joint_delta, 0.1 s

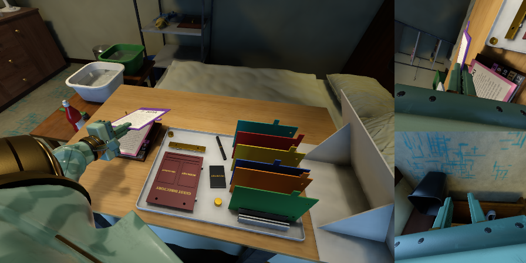R joints -21 19 -15 47 129 28 -72, 23 -443 456, 10 -41 -91, 79 59 -18, 30. L joints -22 -1 54 130 76 -51 79, 324 507 934, 93 25 -28, -20 -28 -94, 2. Torso joints 323. Base. Head 39 46. Camera 134 51 1361, 54 44 -72, 63 -78 0

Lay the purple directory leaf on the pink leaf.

R500500500500498500501500 L488452486443523667255498 E499500
